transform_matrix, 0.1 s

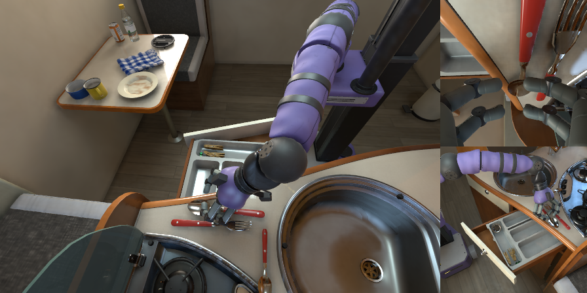R 441 656 928, 57 5 -82, -3 100 3, 22, tips 18 -20 131, 18 19 131, -18 19 131, -18 -19 131. Camera 358 823 1426, 13 -56 -82, -99 -13 -7
matrix: -0.821 -0.032 0.570 0.441 -0.006 0.999 0.047 0.656 -0.570 0.035 -0.821 0.928; gripper: 0.022; thumb: 0.018 -0.020 0.131; index: 0.018 0.019 0.131; middle: -0.018 0.019 0.131; ring: -0.018 -0.019 0.131

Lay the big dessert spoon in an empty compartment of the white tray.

matrix: -0.845 -0.021 0.535 0.422 0.006 0.999 0.048 0.659 -0.535 0.044 -0.844 0.928; thumb: 0.018 -0.019 0.130; index: 0.018 0.019 0.130; middle: -0.018 0.019 0.130; ring: -0.018 -0.020 0.131
